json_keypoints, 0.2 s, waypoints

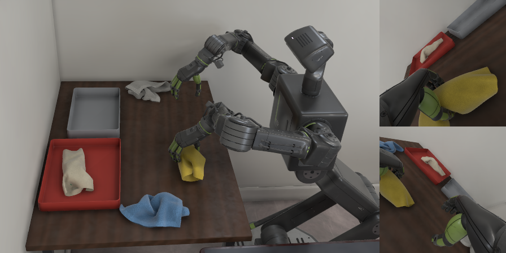R 415 -245 965, 1 -1 -100, 98 22 1, 69, tips 15 5 124, 21 89 125, 4 89 126, -13 90 121, -27 91 108. L 447 -4 851, 6 0 -100, -100 -1 -6, 57, tips 14 -2 124, 21 -74 126, 4 -75 125, -12 -74 122, -27 -68 109. Base. Camera 640 1392 1935, -12 -82 -56, -99 11 6
{"right": {"points": [414.2, -243.9, 1085.1, 371.4, -254.3, 964.9, 458.5, -234.9, 965.3], "thumb": [14.9, 4.8, 124.4], "index": [21.1, 88.9, 125.3], "middle": [3.6, 89.2, 125.5], "ring": [-12.8, 89.6, 121.3], "little": [-27.4, 91.3, 108.5]}, "left": {"points": [439.6, -4.4, 971.0, 408.3, -4.1, 848.9, 485.4, -3.7, 853.6], "thumb": [13.7, -2.4, 124.3], "index": [21.1, -74.1, 126.1], "middle": [4.0, -75.2, 125.3], "ring": [-12.3, -74.1, 121.6], "little": [-27.5, -68.4, 109.4]}, "base": [0.0, 0.0, 0.000]}

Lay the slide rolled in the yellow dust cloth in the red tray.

{"right": {"points": [414.3, -243.8, 1085.1, 371.5, -254.3, 964.8, 458.6, -234.9, 965.3], "thumb": [15.0, 4.7, 124.3], "index": [21.0, 89.1, 125.3], "middle": [3.7, 88.7, 125.6], "ring": [-12.8, 89.8, 121.3], "little": [-27.7, 91.6, 108.4]}, "left": {"points": [443.4, -3.9, 990.4, 422.0, -3.5, 868.3, 484.2, -3.2, 873.3], "thumb": [15.2, -19.5, 124.4], "index": [20.9, -61.9, 123.0], "middle": [4.1, -72.7, 124.5], "ring": [-12.3, -72.6, 121.5], "little": [-27.3, -69.0, 109.4]}}
